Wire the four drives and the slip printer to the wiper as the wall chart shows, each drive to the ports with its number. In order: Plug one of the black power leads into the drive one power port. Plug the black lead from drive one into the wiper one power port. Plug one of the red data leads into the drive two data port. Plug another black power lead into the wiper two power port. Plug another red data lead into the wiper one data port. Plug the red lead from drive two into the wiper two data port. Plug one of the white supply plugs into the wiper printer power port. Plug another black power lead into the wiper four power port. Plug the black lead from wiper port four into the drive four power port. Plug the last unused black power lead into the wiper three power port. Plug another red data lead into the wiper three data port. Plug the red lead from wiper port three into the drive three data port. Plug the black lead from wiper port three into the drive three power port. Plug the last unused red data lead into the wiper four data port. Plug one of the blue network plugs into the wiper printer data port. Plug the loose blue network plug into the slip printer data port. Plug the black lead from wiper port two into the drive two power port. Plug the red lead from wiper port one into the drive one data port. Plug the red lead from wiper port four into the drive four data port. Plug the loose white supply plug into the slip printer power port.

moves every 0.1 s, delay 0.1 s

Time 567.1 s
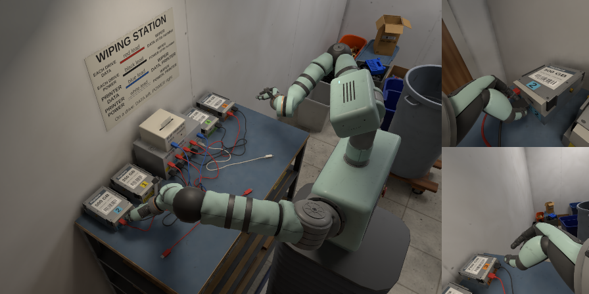C546 R540727542430551550559500581007t513525604i513554605m505536562e610680541 L419773429453580538571508570009t513475604i513446605m506463553e479690382

L500499503500493500500t502483495i502514496
Lt502482494i502516495
Lt502484495i502514495
L500499500t503481494i503517494
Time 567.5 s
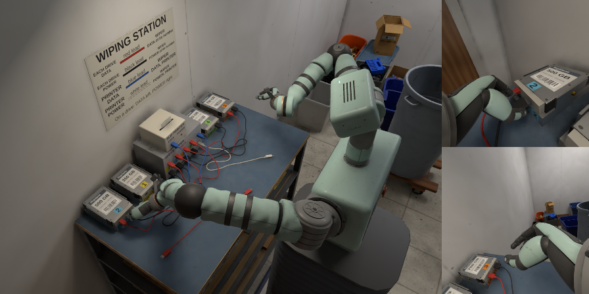C546 R540727542430551550558500581007t513525604i513554605m505536562e610680541 L419773430451580535566508575008t512475604i513446605m506463553e479690384

Lt503479492i503520492
L500499500501499502500t503475490i504523491
L501500500505496506500t504473489i505525490
L502500500509494509500
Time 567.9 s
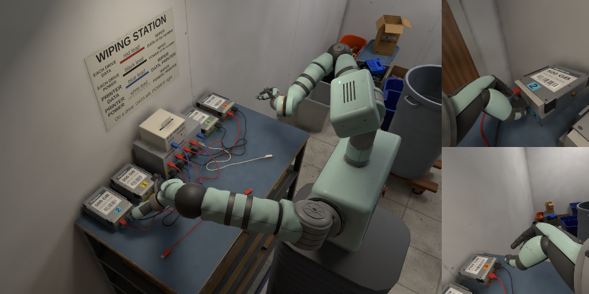C546 R540727542430551550559500581007t513525604i513554605m505536562e610680541 L419773430447577536564508577008t512474604i513446605m506463553e479691385

L501500500510494510500t504474489
L501500500509495508500t504476490i504523490
L500500501508494503500t504478492i504520492
L499499502506494499500t504481493i503518493
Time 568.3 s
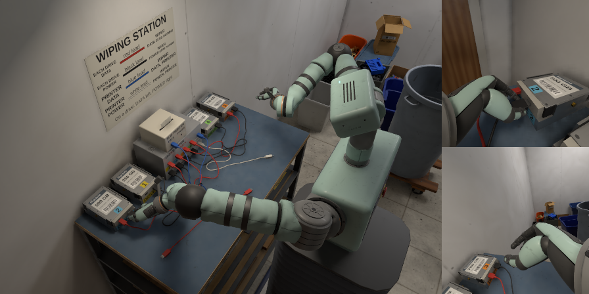C546 R540727542430551550558500581007t513525604i513554605m505536562e610680541 L419774431437566540555503583007t512474604i516446606m506463553e479694386

L498498502501499500500t504480492i500520492
L498499502498503502500t505478491i501522491
L498499502501500500500t506478491
L498498502504496497500i504521492
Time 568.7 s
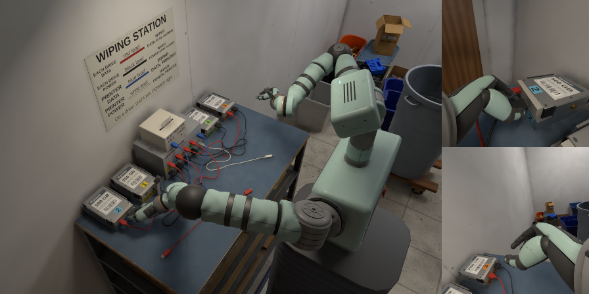C546 R540727542430551550558500581007t513525604i513554605m505536562e610680541 L419774431436566540553501585007t511474604i513446605m506463553e479695386

L498498501503497498500
hold
Lt507476490i503524490
Lt507475490i503525489
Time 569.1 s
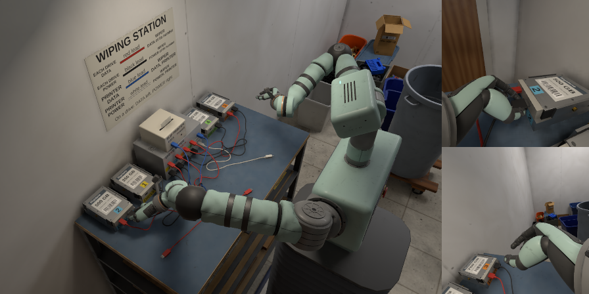C546 R540727542430551550558500581007t513525604i513554605m505536562e610680541 L419773431436566539552499586007t511474604i514446606m506463553e479695386

L498499502501500500500t508469485i505531484
L498499501502499499500t509464480i508535480
L497499501503498499500t508463479
L497499502503498499500t508462478i508536479
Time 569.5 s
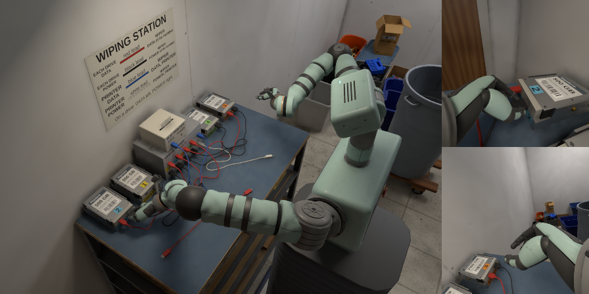C546 R540727542430551550559500581007t513525604i513554605m505536562e610680541 L419773431436566540550496586007t512474604i513446605m506463553e479695386

L496499502504497499500
L495499503506494497500
L494499505505494497500
L493500505501499500500
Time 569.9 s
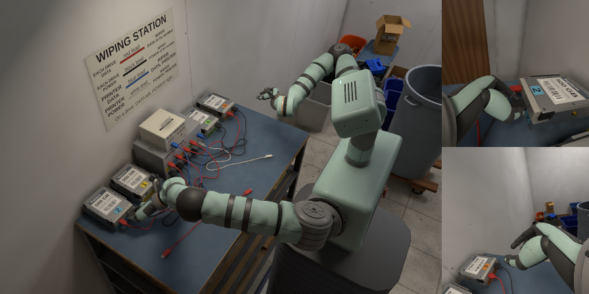C546 R540727542430551550558500581007t513525604i513554605m505536562e610680541 L418773432436566539543489590006t509473603i513446605m506463553e479696386

L492500505498501501500
L492500506501498499500t509464480i508537478
L493500506505496498500
hold
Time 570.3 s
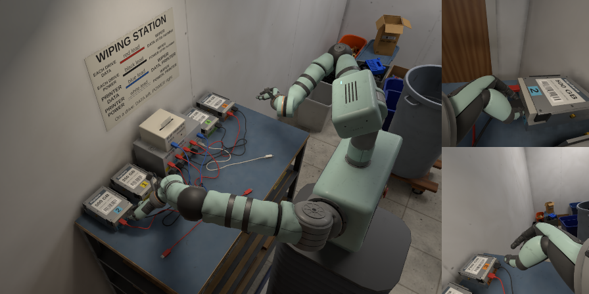C546 R540727542430551550558500581007t513525604i513554605m505536562e610680541 L417773433435566538539486591006t508473603i513446605m506463553e479697387

hold
L498500503501500500500
hold
L498500503500501500500
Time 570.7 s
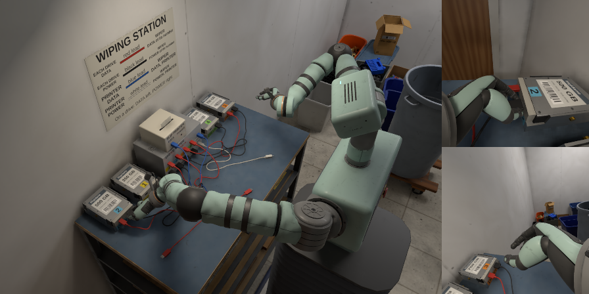C546 R540727542430551550558500581007t513525604i513554605m505536562e610680541 L417773433435566538539486591006t507473603i513446605m506463553e479697387

hold
Lt507475489i505527488
L499500502t502494498i501507498
Lt500501500i500499500
Lt500501500i500499500
L500500501500501500500t500502500i500499500
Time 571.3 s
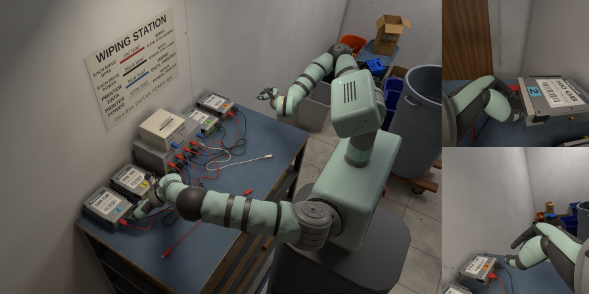C546 R540727542430551550559500581007t513525604i513554605m505536562e610680541 L416774433435566538539486591009t506474603i513443606m506463553e479697387

L501499500498504501500t501503500i501499500
L503499498496507503500t503509501i501495500m500501502
L507499494496507503500t505512501i500493499m500500505
L510498491496506502500t505508501m500500505
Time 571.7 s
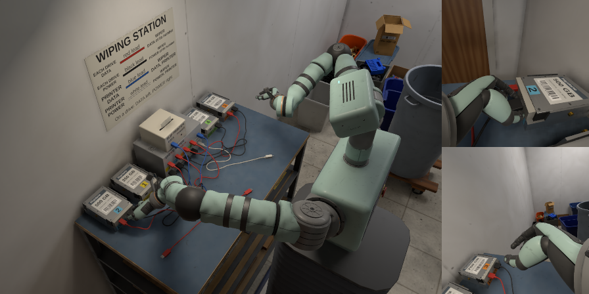C546 R540727543430551550559500581007t513525604i513554605m505536562e611680541 L417774433436566540547491588017t509481604i513439605m506463555e479696386

L511498490496505502500t503503501i499499500m500500505
L512499490496505503500m499500505
L511499489496506503500t501499500
L510498491497505502500t501499500m500500503
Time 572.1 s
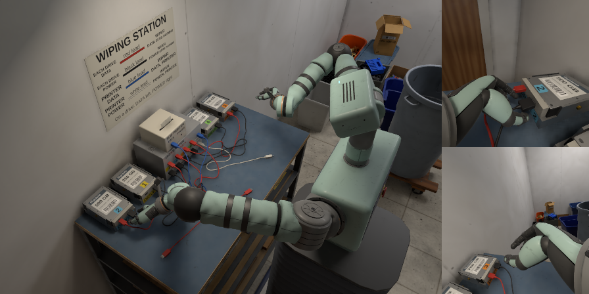C546 R540727542430551550559500581007t513525604i513554605m505536562e611680541 L423774428438566542555499583021t512484604i512437605m505463561e479693383

hold
L502499498m500500501
hold
hold
L500499500t500497500i500505500
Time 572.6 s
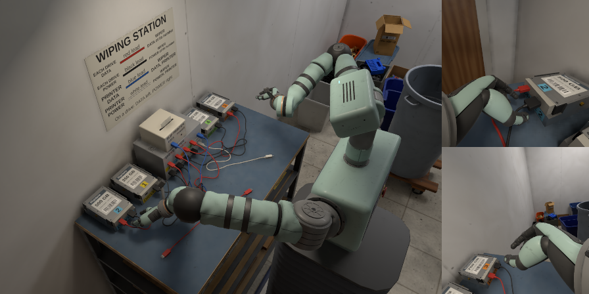C546 R540727542430551550559500581007t513525604i513554605m505536562e610680541 L424774427438566542556500583020t512483604i512437605m505463562e479692382

Lt500491500i500510500
L500499500t500489500i501513500
L500500500t500490500i500507500
L500500500t500497500i500506500
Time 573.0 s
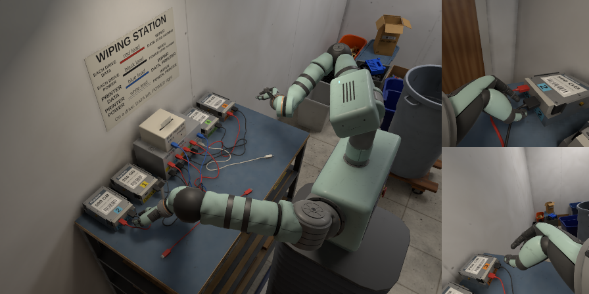C546 R540727542430551550558500581007t513525604i513554605m505536562e611680541 L423774428438566542556500583006t512474604i513448606m505463562e479693383

L500499501t500497500i500503500
L500499501t501497499i501506498
L500500500t501491497i502511496m500500498
L499499500500499500500t500498500i500499500m500500501
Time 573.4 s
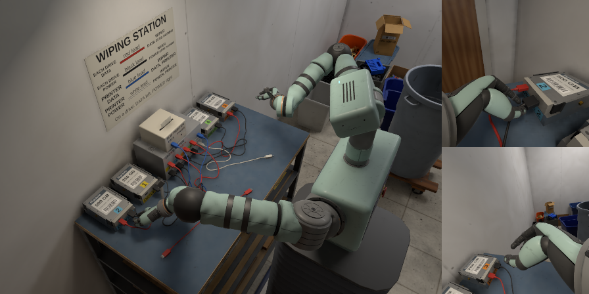C546 R540727542430551550559500581007t513525604i513554605m505536562e611680541 L423775428438566542556500583000t513471604i514454604m505463562e479693383

L498497501500498500500m500500501
L497496502500497500500t500498500i500501500m500500501
L496496502500496500500t501491497i501509497m500500497
L495497503500497500500t500501500i500498500m500500499
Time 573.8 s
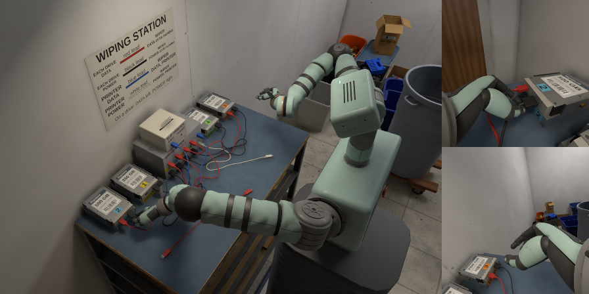C546 R540727542430551550558500581007t513525604i513554605m505536562e610680541 L422774428436567538551500586000t512469604i513453605m505463561e479694385

L494498505500498501500
L494498506501498501500
L494498505t502502501i500498501m500500501
hold
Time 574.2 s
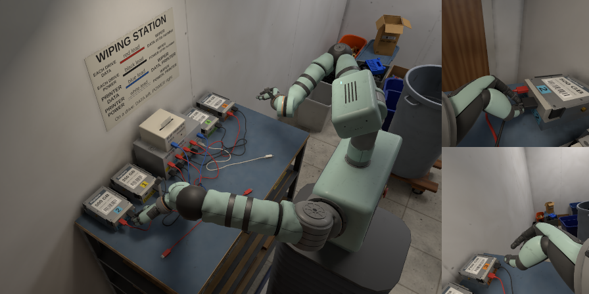C546 R540727542430551550558500581007t513525604i513554605m505536562e610680541 L422774428435566536549500587000t511469604i513451605m505463562e479694386

L493499505500500501500
Lt503503502
Lt504504502
L494499504t503500501
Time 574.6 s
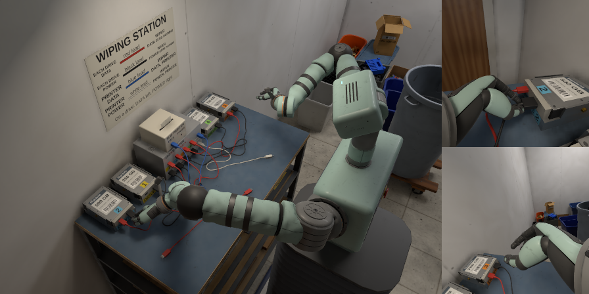C546 R540727542430551550558500581007t513525604i513554605m505536562e610680541 L422774429434567536548500588000t511468604i513451605m505463562e479695387

L496499502500503500500t502496500
L499499500500504500500t502495500
L503499497501504500500t503496499i501504499
L504498496501504500500t503490496i502511496m500500498
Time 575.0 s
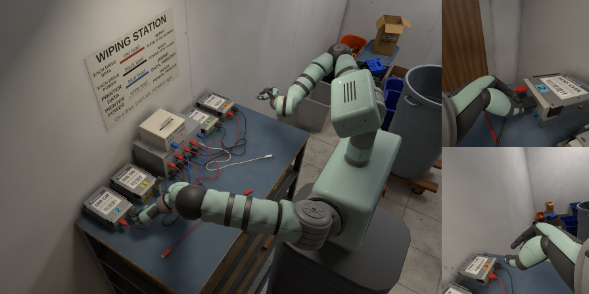C546 R540727543430551550559500581007t513525604i513554605m505536562e610680541 L422774429436567539552500585000t511467605i513449606m505463562e479693385

L504498496t503485493i503517493m500500497
L503498497t502487495i502514495
Lt501493498i501507498m500500497
Lt501491497i501508497m500500497
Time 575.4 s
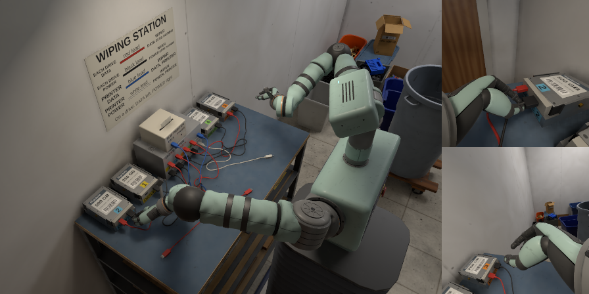C546 R540727543430551550559500581007t513525604i513554605m505536562e611680541 L422774428437567540554500584000t513467604i514453605m505463559e479693384

Li501509497m500500498
Lt500495498i500505498m500501500
Lt500503500i499498500m500500502
Lt500509500i499493500
Lt500509500i499492501m500500502
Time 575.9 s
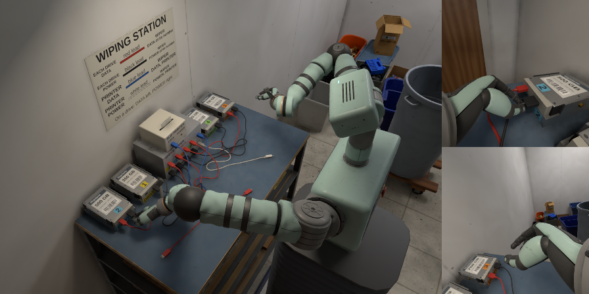C546 R540727542430551550558500581007t513525604i513554605m505536562e611680541 L423774428437567540554500584003t513472605i513450605m505463559e479693383

Lt499509500m500500502
Lt499504500m500500502
Lt500501500i500499500m500500502
hold
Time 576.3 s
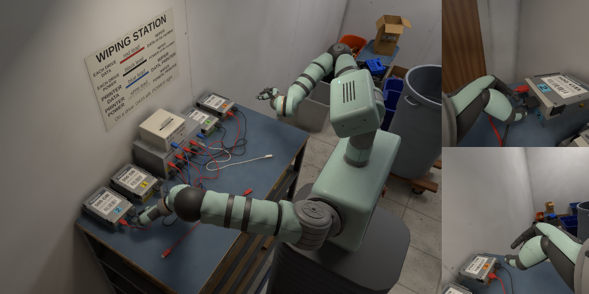C546 R540727542430551550558500581007t513525604i513554605m505536562e611680541 L423774428437567540554500584010t513477605i513445606m505463562e479693383

Lm500500501
L502496498
L509487494500499501500
L517478490500495500500
L525477487500484500500
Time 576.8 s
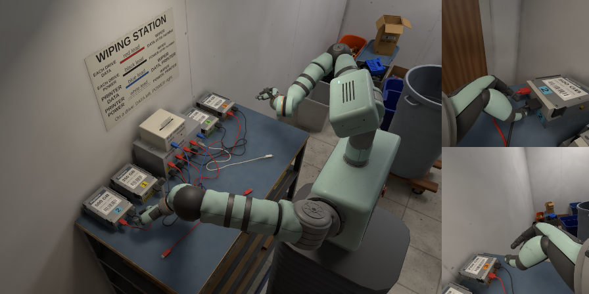C546 R540727542430551550559500581007t513525604i513554605m505536562e611680541 L428768425434566536548500588010t513477605i513445606m505463562e479688382

L531482486499474500500
L532489488499468500500
L530495489499466500500
L528499489499465499500
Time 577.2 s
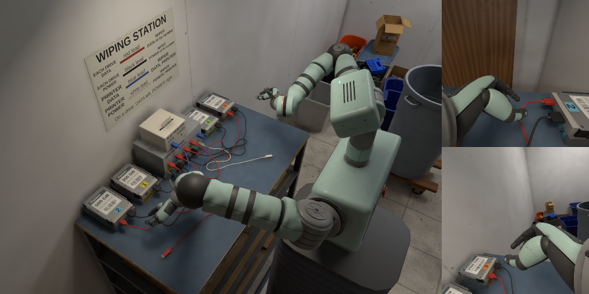C546 R540727543430551550559500581007t513525604i513554605m505536562e610680541 L441764418425566502503500600010t513477605i513445606m505463562e482685390

L528501490500465499500
L528502489500465500500
L527503489500465500500
L527505488500467499500
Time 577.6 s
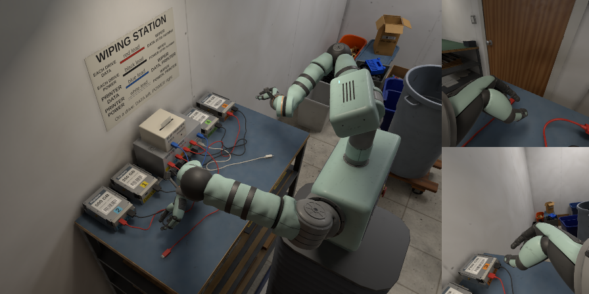C546 R540727543430551550559500581007t513525604i513554605m505536562e610680541 L451766413432566469458500591010t513477605i513445606m505463562e483690397

L527507488500470499500
L522511490500476500500
L515514492500482500500
L508509495500490499500
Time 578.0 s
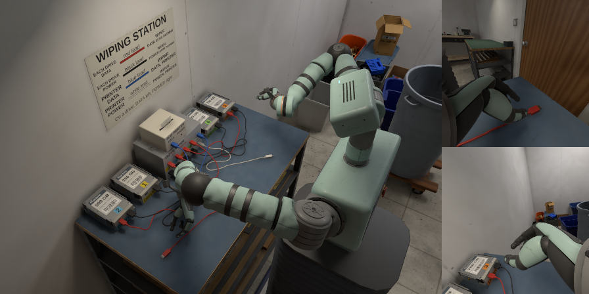C546 R540727542430551550558500581007t513525604i513554605m505536562e611680541 L461771408449567445427500568010t513477605i513445606m505463562e482696397

hold
hold
hold
L495502492500499500500t500504500i500496500
L488505485501497500500
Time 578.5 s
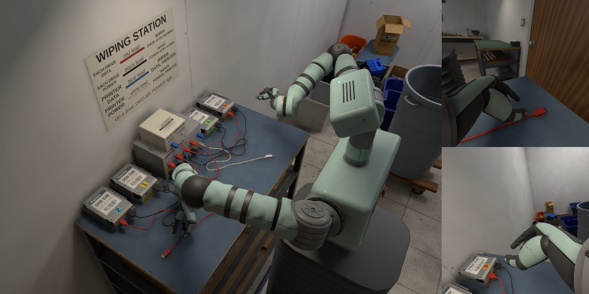C546 R540727543430551550559500581007t513525604i513554605m505536562e611680541 L461771408450567445426501568010t513477605i513445606m505463562e482698396

L484507482502497499500
L483509481501497499500
L487514484
L492516489
